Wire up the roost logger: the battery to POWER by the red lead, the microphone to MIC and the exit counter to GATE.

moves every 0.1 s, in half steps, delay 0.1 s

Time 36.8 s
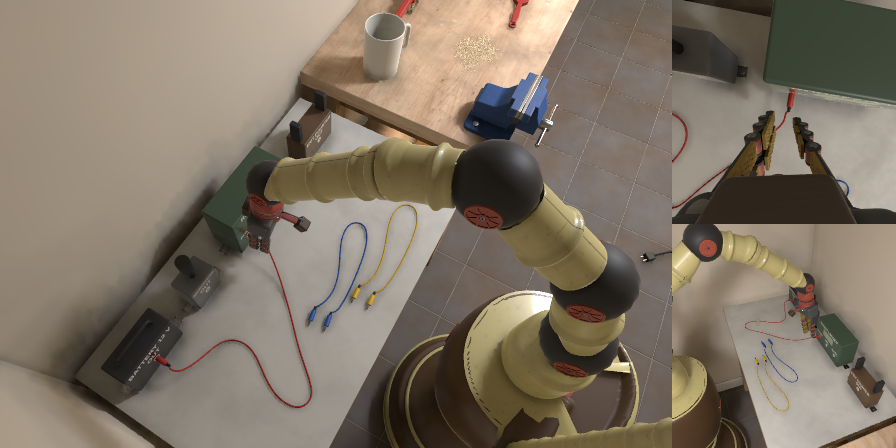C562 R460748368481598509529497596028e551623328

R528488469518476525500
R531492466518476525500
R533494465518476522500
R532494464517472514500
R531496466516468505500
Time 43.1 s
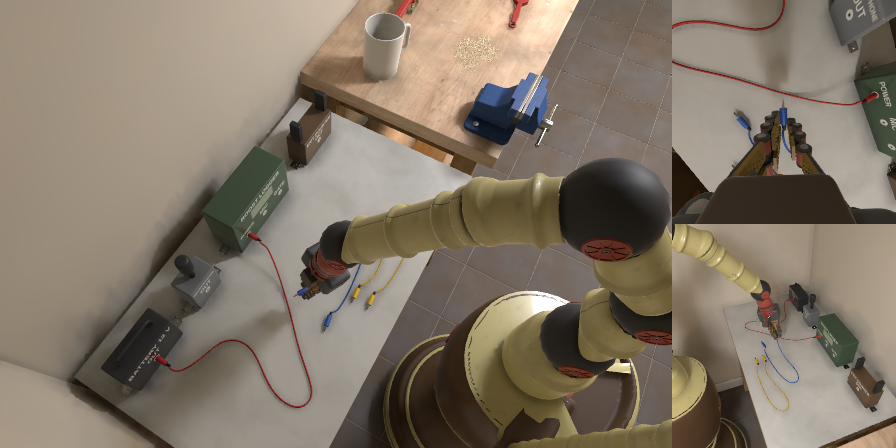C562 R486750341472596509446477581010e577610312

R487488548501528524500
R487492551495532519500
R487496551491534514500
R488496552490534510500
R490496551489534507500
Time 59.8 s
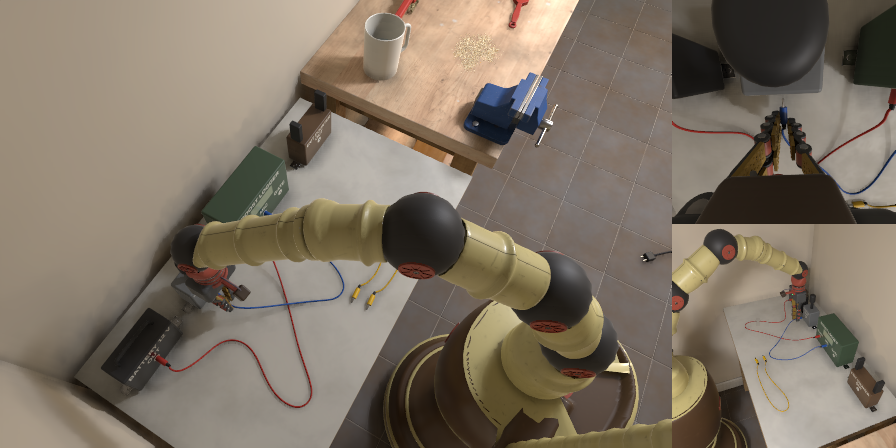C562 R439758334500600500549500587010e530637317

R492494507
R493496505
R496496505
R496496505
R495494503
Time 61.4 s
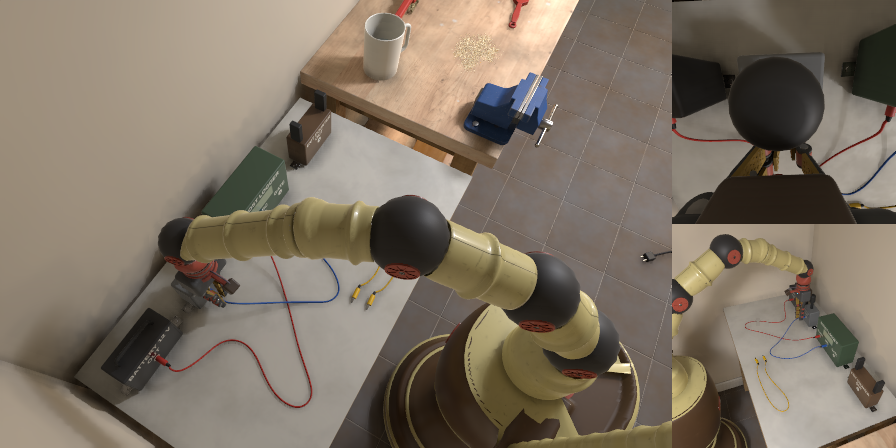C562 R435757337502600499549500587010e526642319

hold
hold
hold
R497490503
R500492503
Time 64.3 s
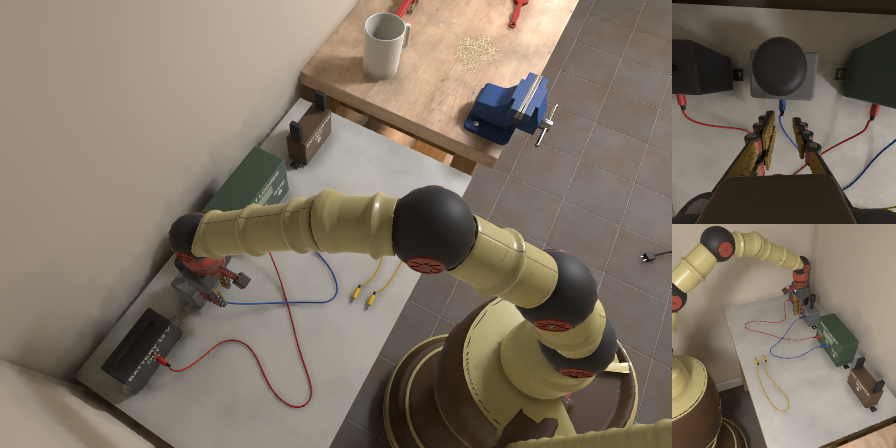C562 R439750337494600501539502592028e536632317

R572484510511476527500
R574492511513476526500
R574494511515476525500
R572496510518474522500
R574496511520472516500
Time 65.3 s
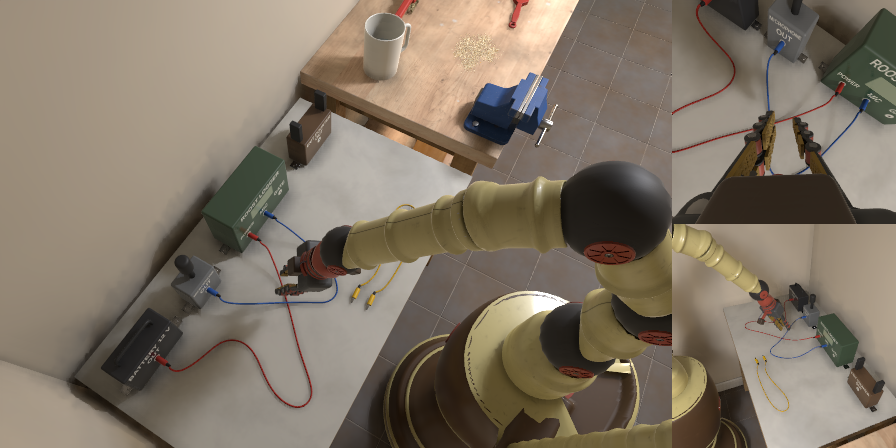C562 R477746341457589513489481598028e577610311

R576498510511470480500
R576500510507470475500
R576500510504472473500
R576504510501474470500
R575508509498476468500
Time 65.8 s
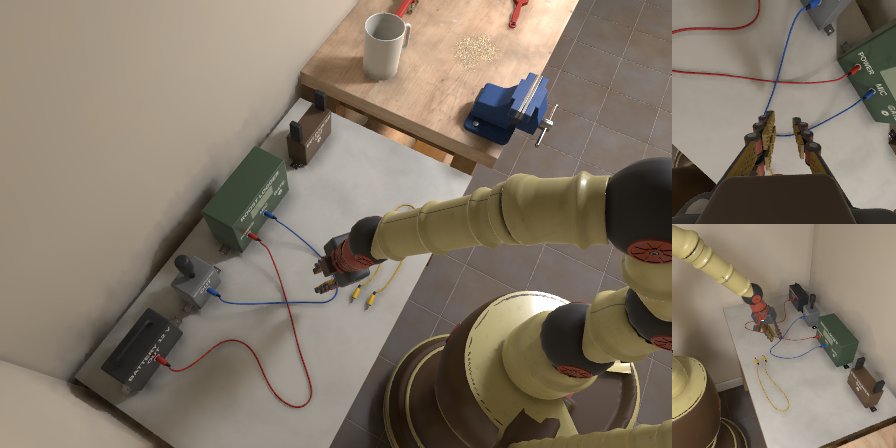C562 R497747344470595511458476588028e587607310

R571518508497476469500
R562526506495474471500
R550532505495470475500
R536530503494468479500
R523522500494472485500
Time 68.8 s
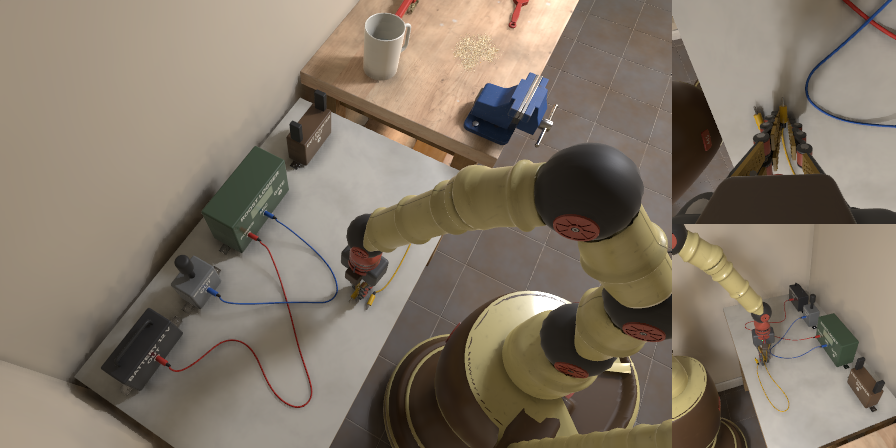C562 R517767346500600500422500562011e572614319

hold
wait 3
R504492501
R503480503500502500500
R502458507502510504500
R501440514502520507500
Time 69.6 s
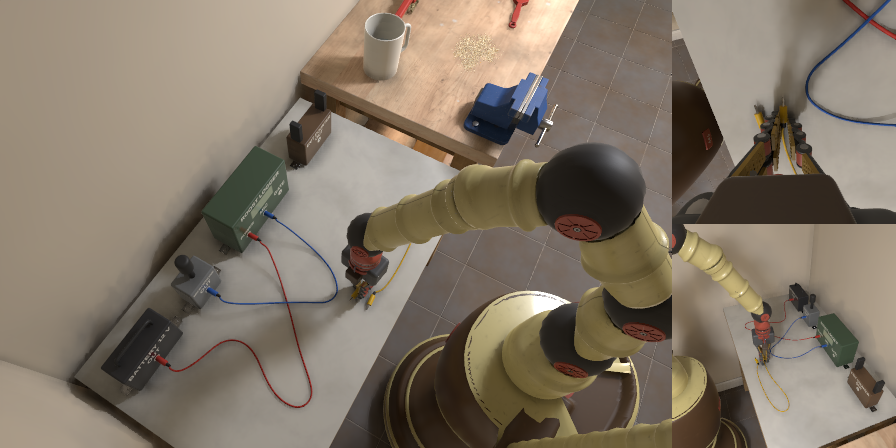C562 R517766346500600500422500563010e574613319

R500428528506526512500
R499428543509530518500
R495440560511530522500
R494458575513528526500
R493478585514526527500
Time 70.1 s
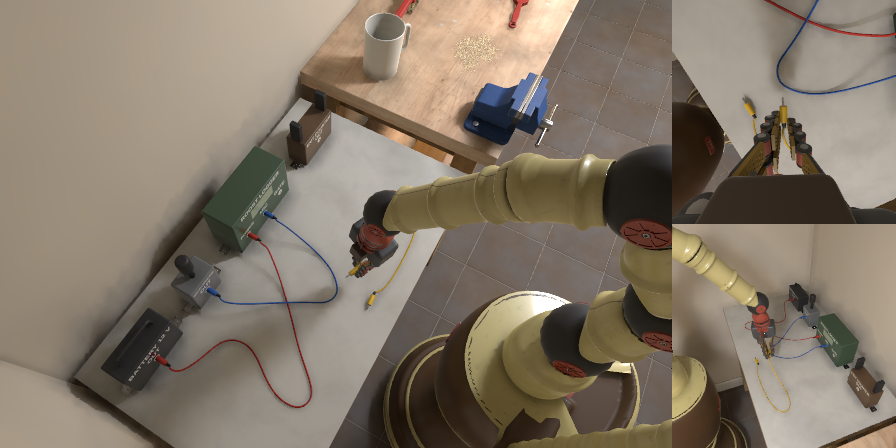C562 R516750355488599507439487578010e588607314

R494490587515526525500
R495496589515528525500
R494496590514528524500
R495496589511532522500
R495496589508534519500
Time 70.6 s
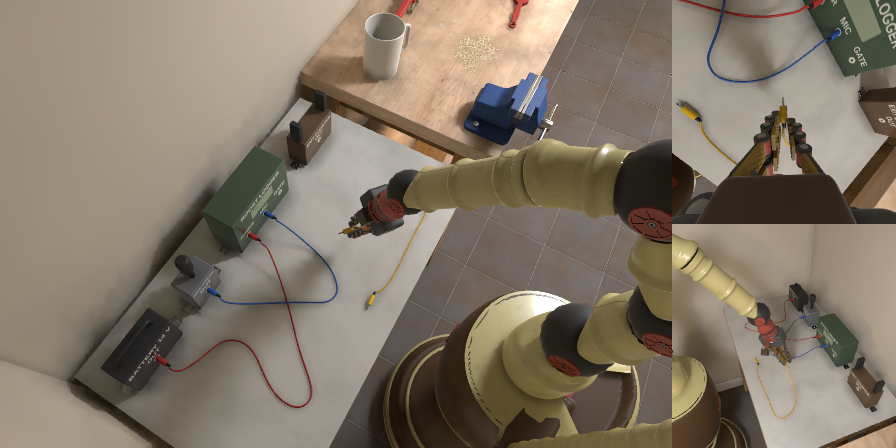C562 R513747378469592524466466588010e591608317

R495498589502536517500
R497498590497536513500
R497498590492536509500
R497498590489536504500
R498498588483534496500
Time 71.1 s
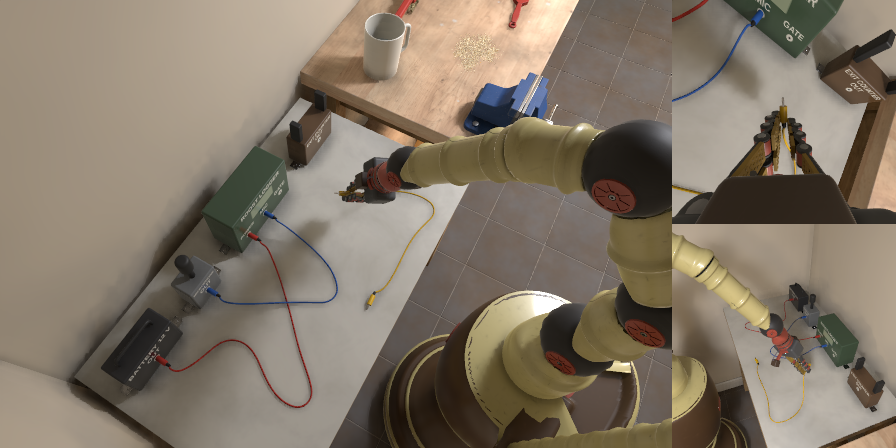C562 R511747401467588533500465594010e586611326

R496498587478530490500
R495498586474526487500
R498500586476526485500
R496502584476526485500
R491506581476524485500
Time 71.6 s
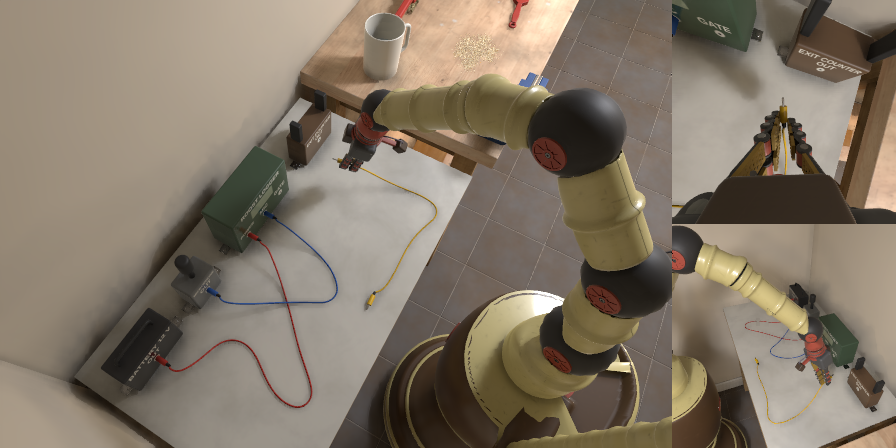C562 R510747424483596521523483596010e575618344

R485520570476526485500
R479534558479526485500
R475540537484524487500
R475536518491522492500
R478520505497514497500
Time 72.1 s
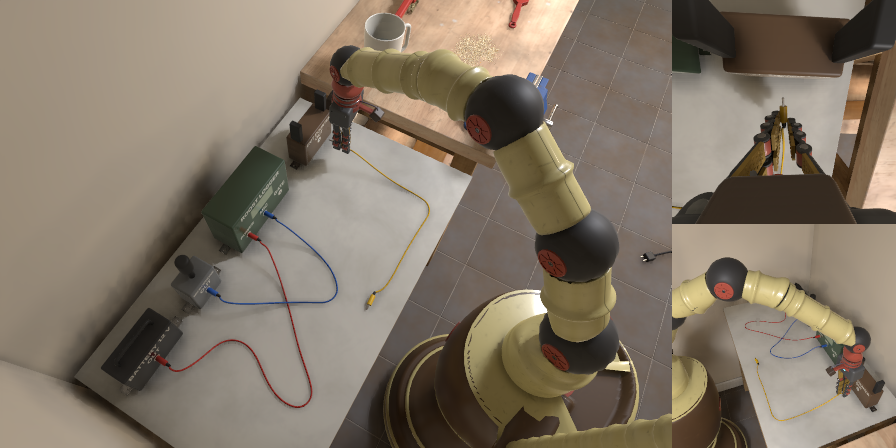C562 R505754442499600501544499590010e562636366

R484506500
R493498499
hold
R500498500
hold
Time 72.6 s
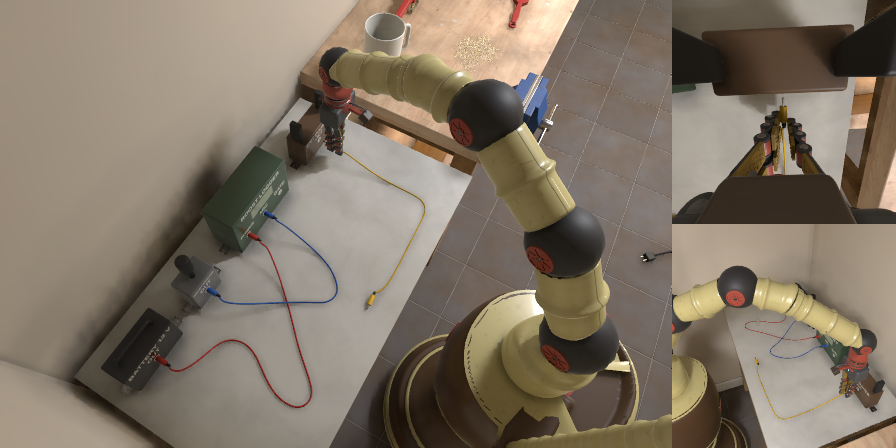C562 R502757443500600500549500587010e559640368

hold
hold
hold
R501496496
hold
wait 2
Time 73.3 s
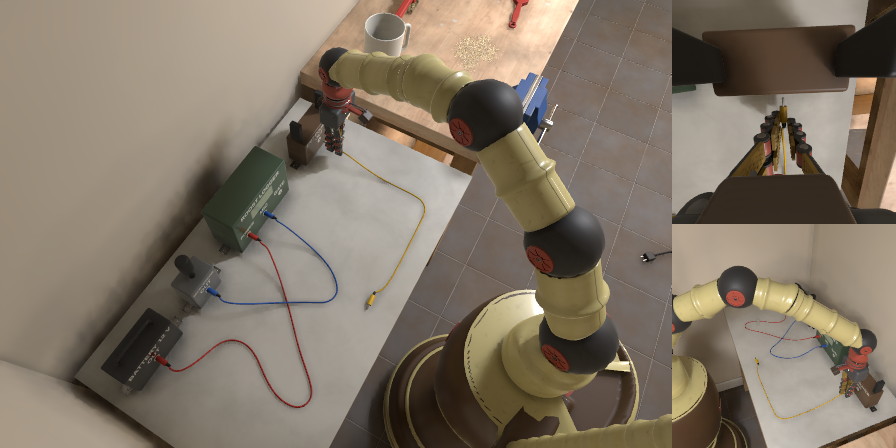C562 R502757443500600500549500587010e559640368

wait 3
R497496500
R493494502499500502500
R490494502
R492496504
R492498504
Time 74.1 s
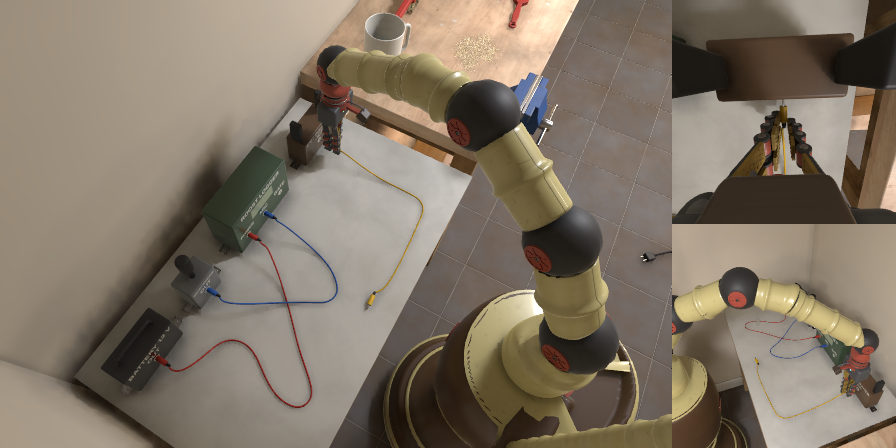C562 R500757443500600499549501587010e558641369

R495496503
R495496503
R496496502
hold
hold
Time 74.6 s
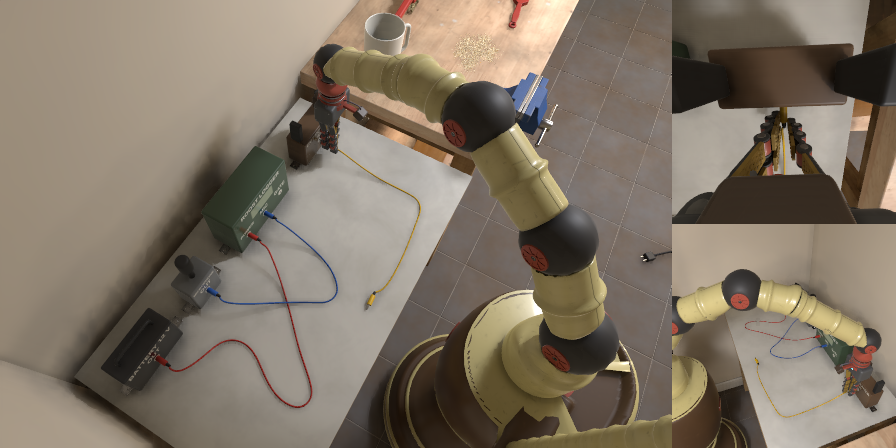C562 R498757444500600499549501587010e557643370

hold
R495496503
R491496505
R487494507
R488494506
R485494509
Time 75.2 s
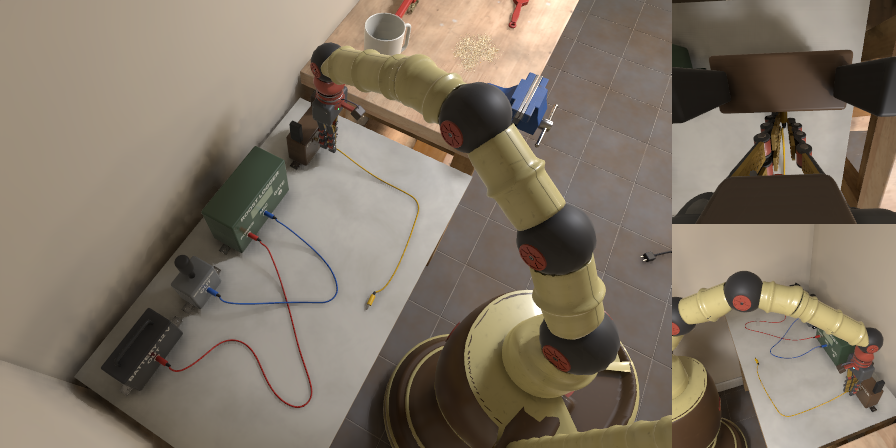C562 R497757445501600499549501587010e556644371

R484494510
R485494509503500503500
hold
hold
R495494503
R499494502
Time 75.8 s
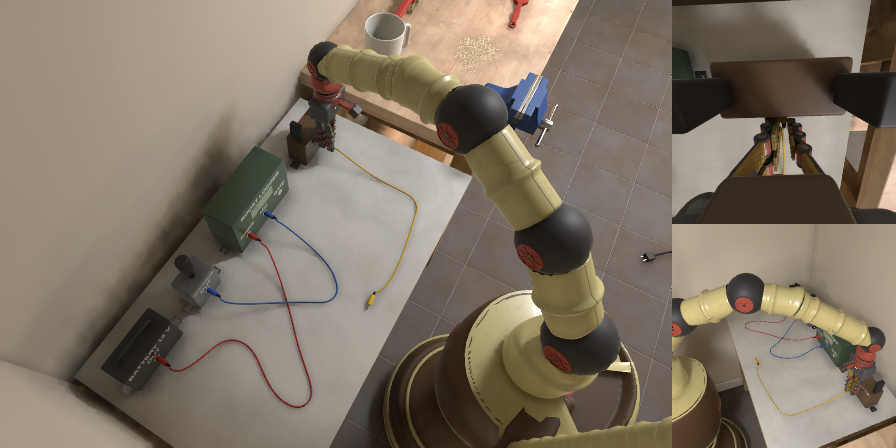C562 R496757446501600498549501587010e555646372

R501494498
R504494498
R505494497
hold
hold
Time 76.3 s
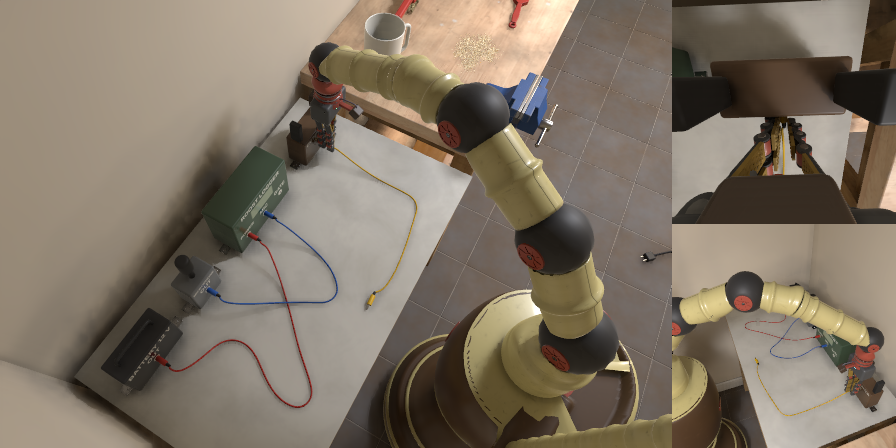C562 R496757446500600499549501587010e556644371

R504494498500500500517
hold
hold
hold
hold
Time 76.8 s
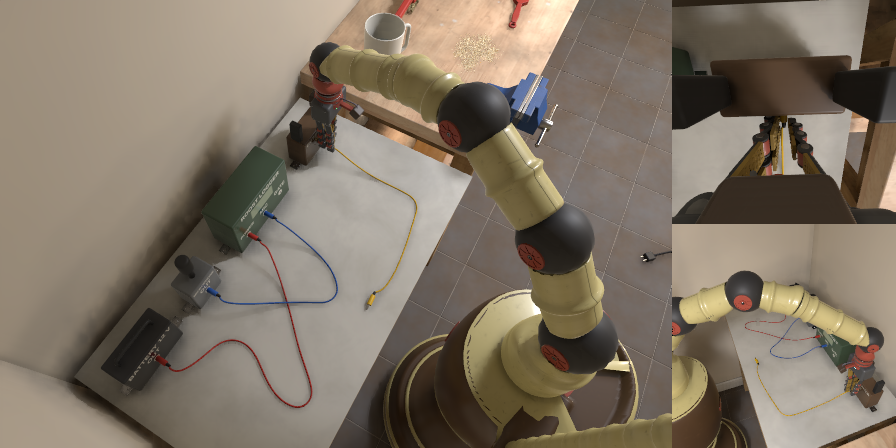C562 R496757446500600499549501587015e556644371

hold
R500498497
hold
hold
hold
R504486498
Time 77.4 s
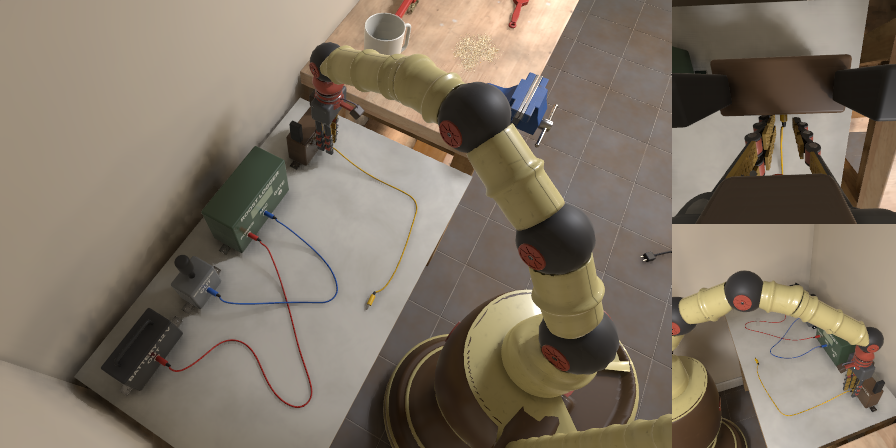C562 R496757445500600499549500587027e556644371

R508476493502498501500
R514460480505492504500
R519450464508484506500
R524454442515478510500
R526468423520474514500
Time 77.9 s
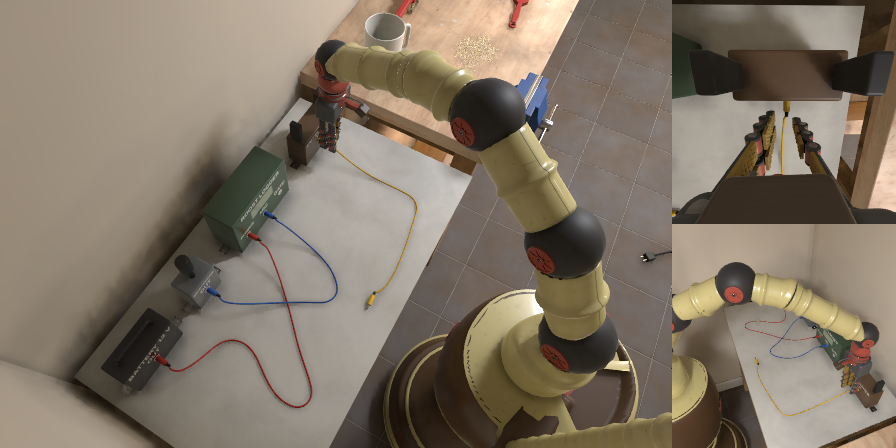C562 R499750442497600503544499590027e560636365

R525484409523474516500
R522490410523476516500
R522496410523476513500
R522496410523474513500
R525498409521472512500
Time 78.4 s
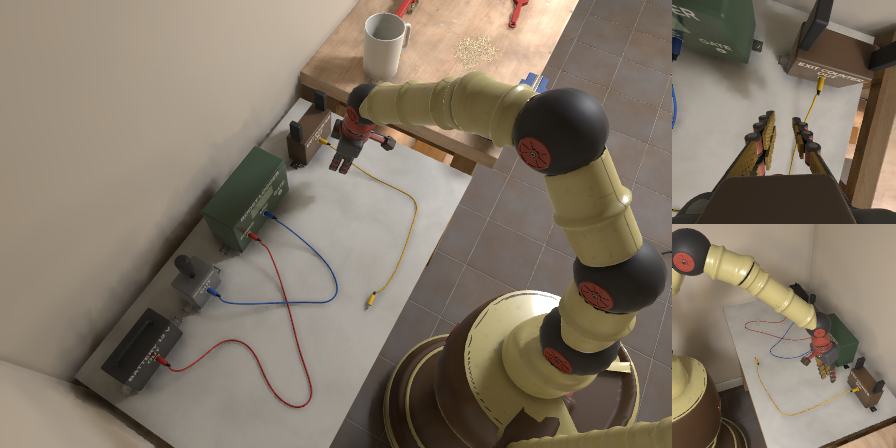C562 R505746420481596521524483596027e574618342

R525496409521470509500
R525496409517470504500
R523496408513468500500
R525498409508466493500
R525498409503464487500
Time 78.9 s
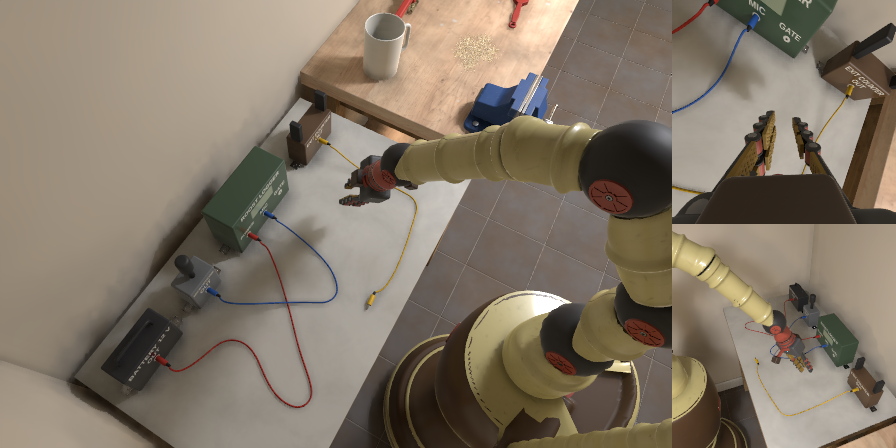C562 R511746395468589531499467594027e587610323

R525498409500464484500
R525498409497466485500
R524498406492470481500
R526498405486472476500
R527500406485472475500
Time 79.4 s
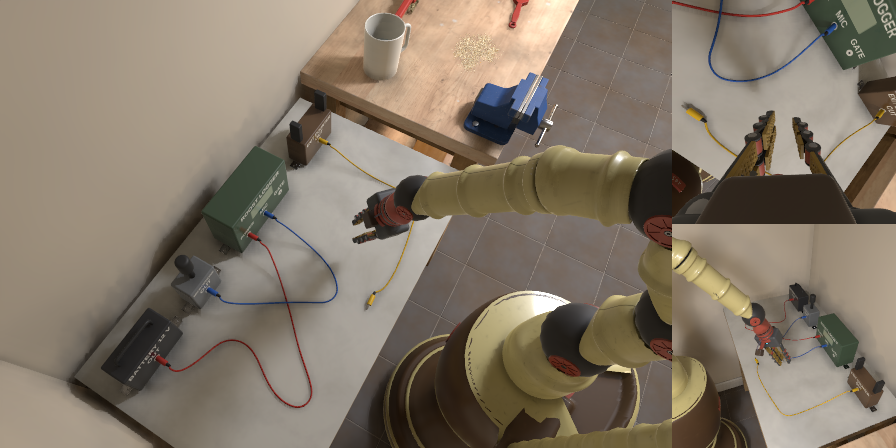C562 R517747371471593523466468588027e595607313

R525504409485472475500
R525514412485472475500
R523526421486472476500
R519534438488470477500
R517534457488470480500
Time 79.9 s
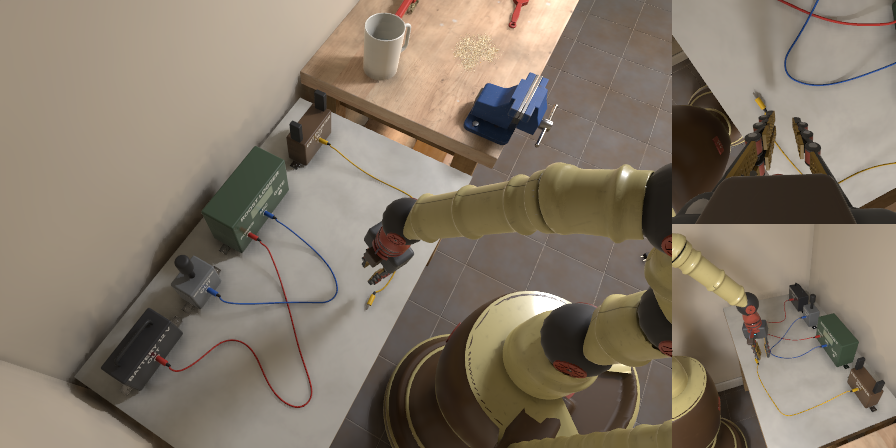C562 R523750348489599507440488579027e594606310

R510526475491472485500
R507516485495476491500
R505506494
R504500498497496500500
hold
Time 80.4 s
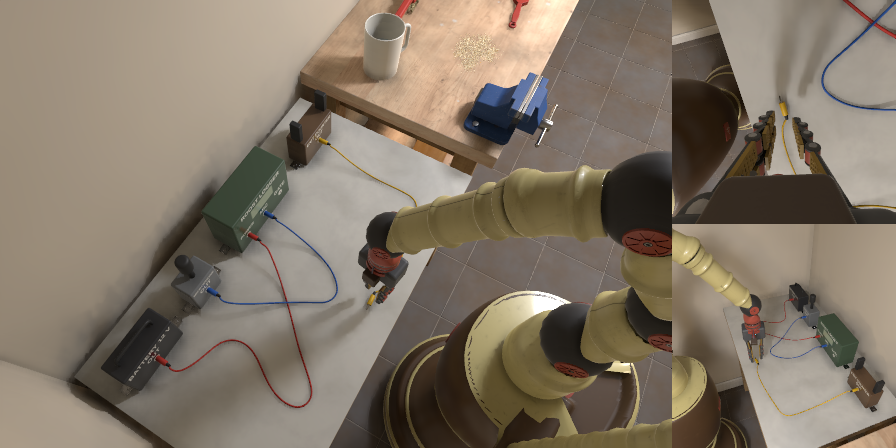C562 R525757341501600500423500564027e586608312

hold
hold
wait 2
R503498503
hold
hold
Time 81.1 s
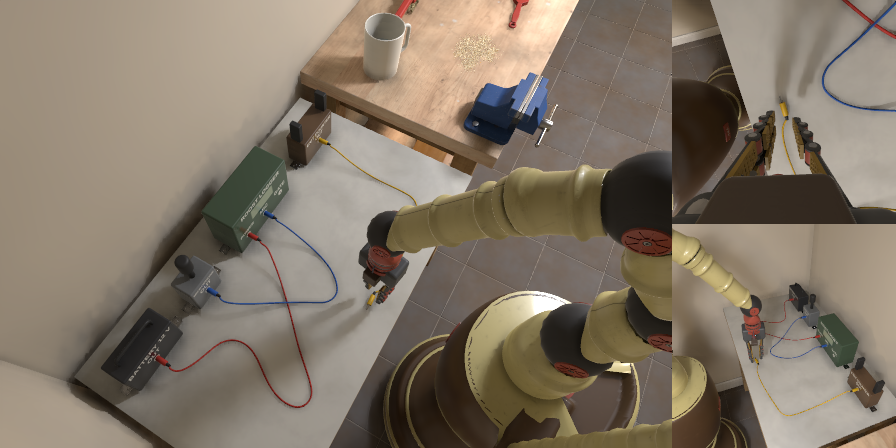C562 R525757341500600499423500564027e586608313

hold
R503512500
R503528500501500498500
R503540500
R502542501
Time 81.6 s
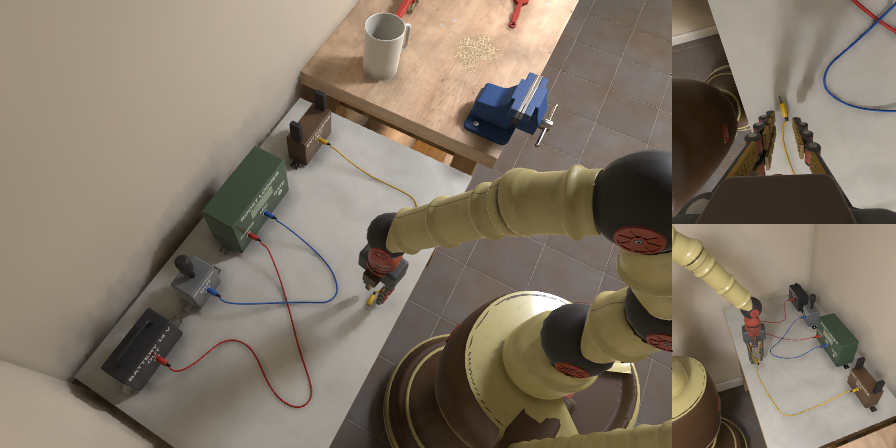C562 R525760341501600500423501564027e584609314

R503532500
R504518501
R503504500
hold
R503504500500500500490
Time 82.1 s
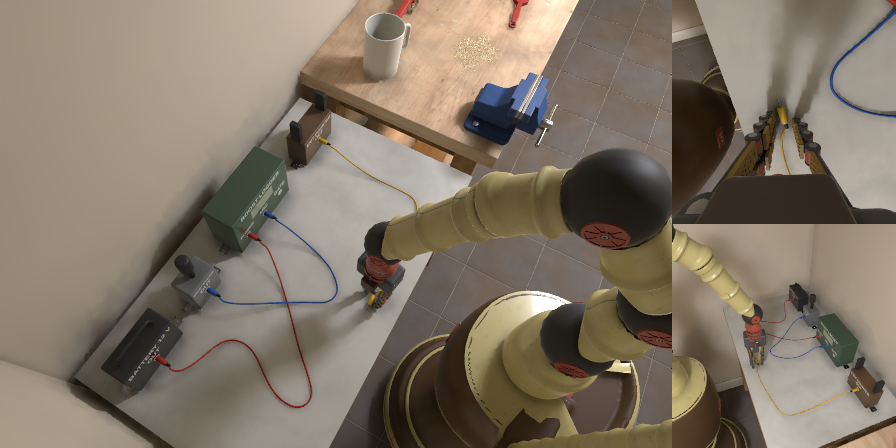C562 R525767341501600500423501564027e579612316

R503504500500500500490
R503502500500500500490
hold
R504502501500500500476
R506502499
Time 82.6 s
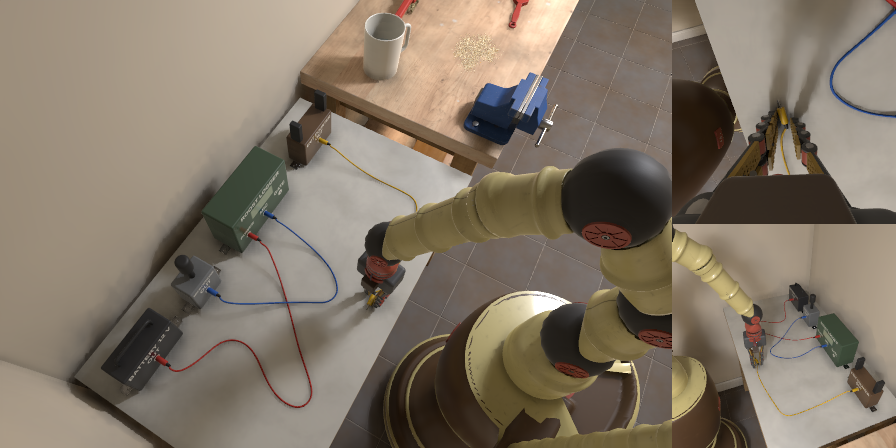C562 R525767342500600500423500564018e579612316

hold
hold
hold
hold
hold
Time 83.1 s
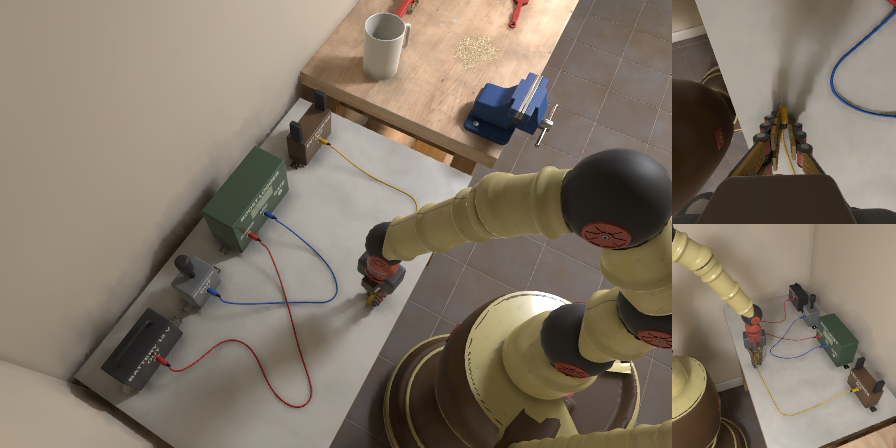C562 R525767341500600500423500564010e579612316

hold
hold
hold
R503494500
R502484501500502500500
R499466504502510501500
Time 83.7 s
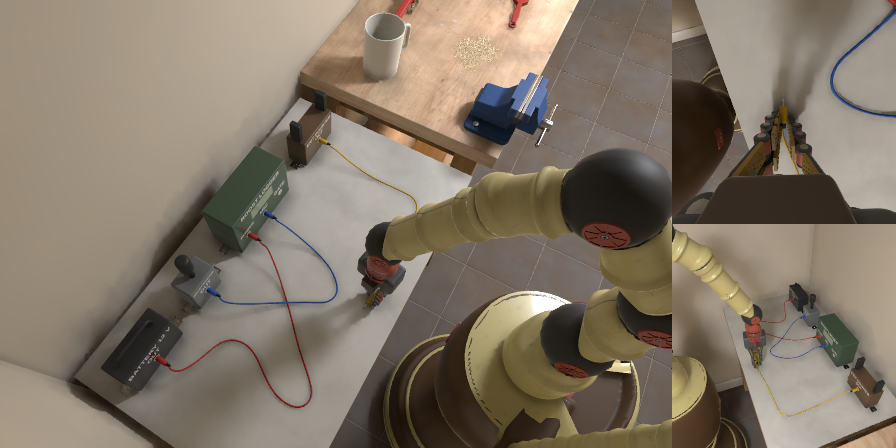C562 R525767341500600500423500564010e579612316

R497450507503520505500
R493440515504526511500
R488436521506530518500
R478440531508530522500
R471450539510528526500
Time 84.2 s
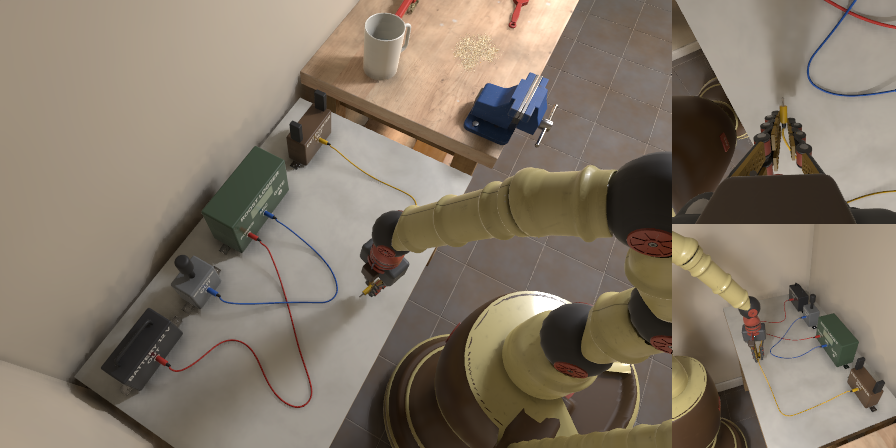C562 R523755344493600504436492577010e590607311

R467466548511526527500
R463476552511526527500
R460486555510524529500
R459492557510524529500
R461496558507528526500
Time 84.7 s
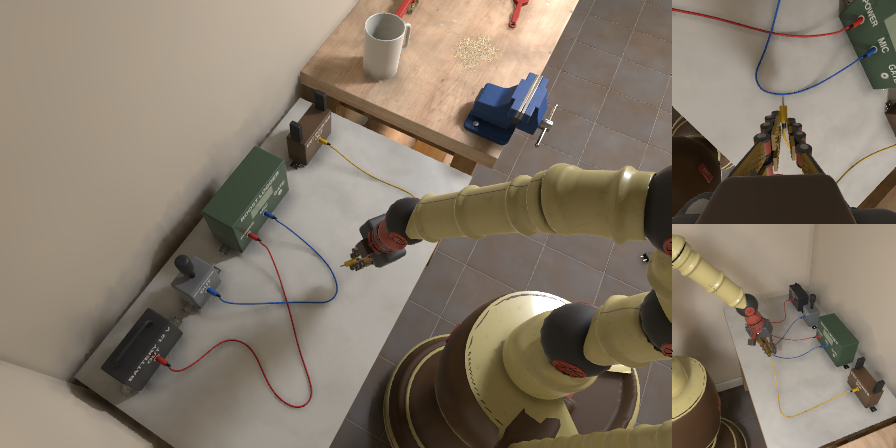C562 R514747357472595517461473588010e596606309

R462496557501532524500
R462496557496534517500
R462496557491534511500
R462498557487534507500
R462498557485534503500
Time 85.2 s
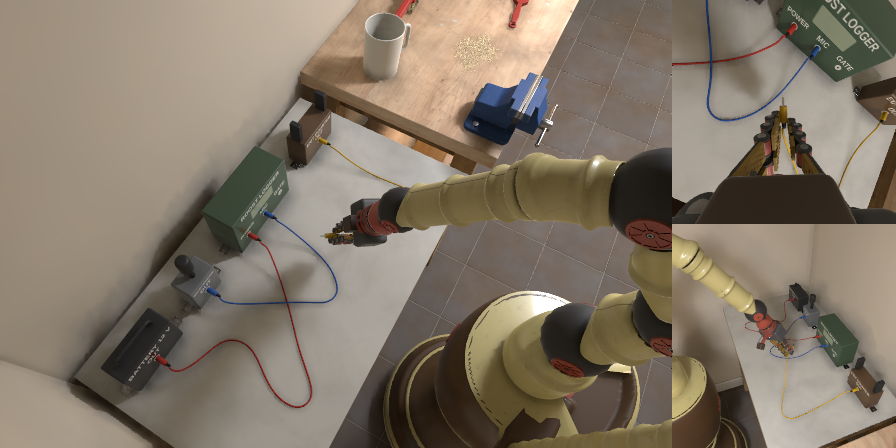C562 R502747372462589526492469595010e589609315

R463498555483532496500
R463496555479528488500
R464500554477526484500
R463502552478526482500
R463506552480526481500
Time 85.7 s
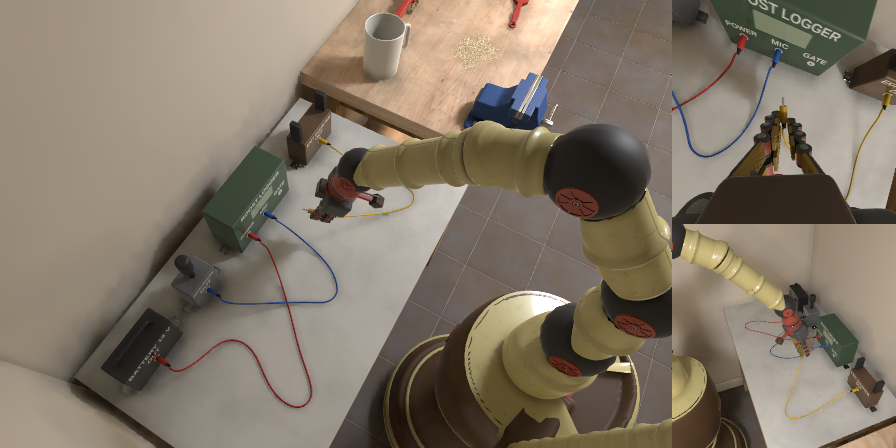C562 R492747386475595518518486597010e574614327

R463510549481524479500
R464524541481526479500
R468534530484526482500
R474536520487524487500
R480528512491522492500
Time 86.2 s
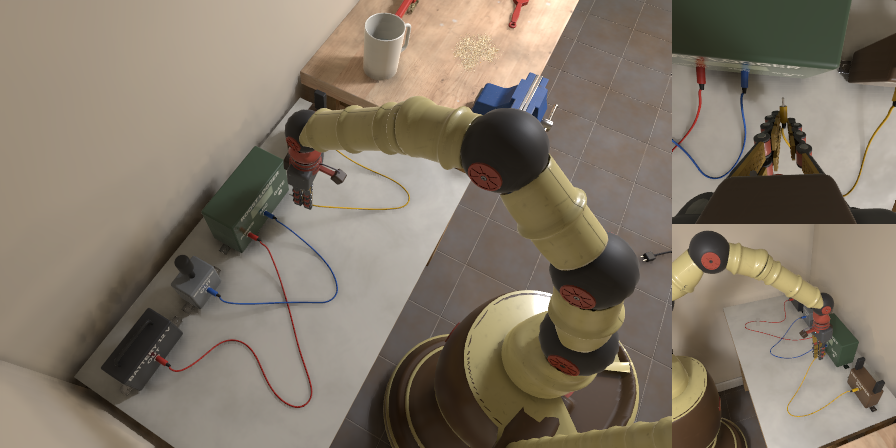C562 R482753398496600503540499592010e555627343

R488516506497514497500
R492504504
hold
hold
R502498501
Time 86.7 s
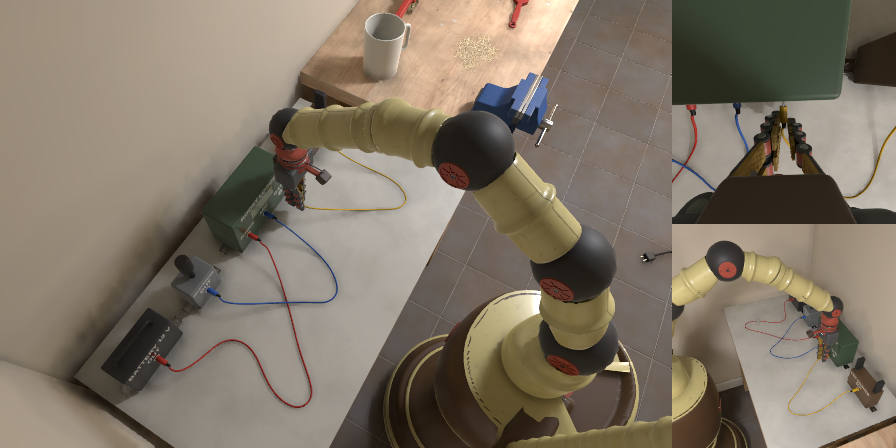C562 R478757400500600500549500587010e550633347

hold
hold
hold
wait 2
R497496503498500499500
R492496504
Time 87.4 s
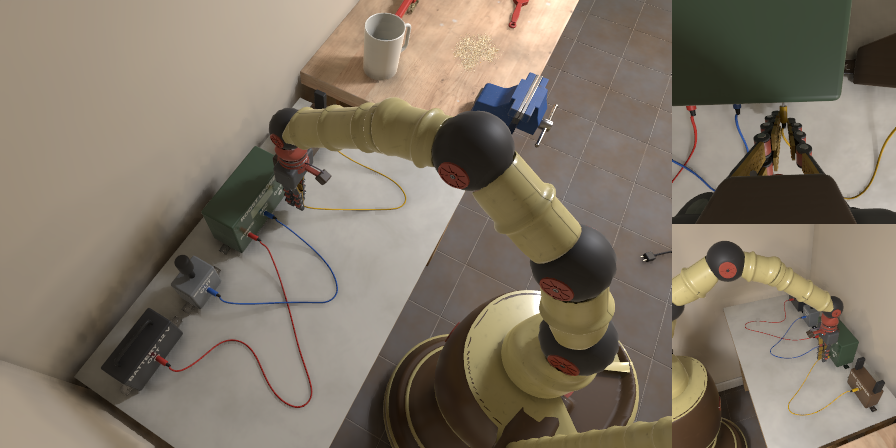C562 R478757400500600500549500587010e550633347

R491496505
R493496505
R496496505
R496496505
R496496505
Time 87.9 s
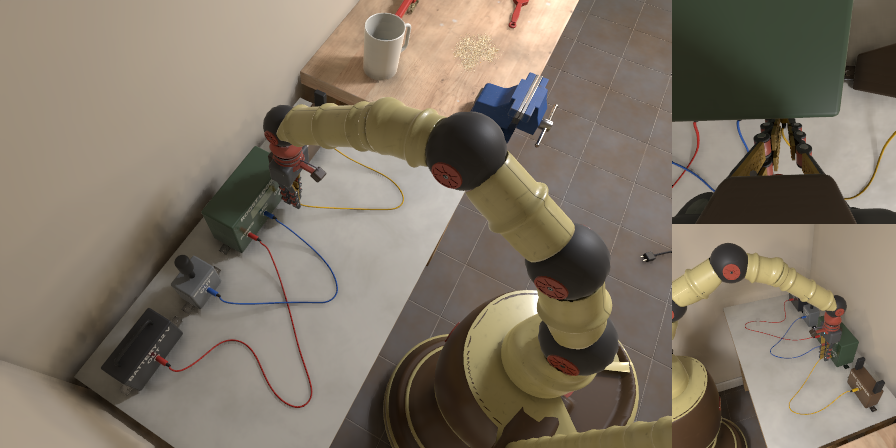C562 R475757401501600499549500587010e548635348

R495496503
hold
hold
hold
R496496505
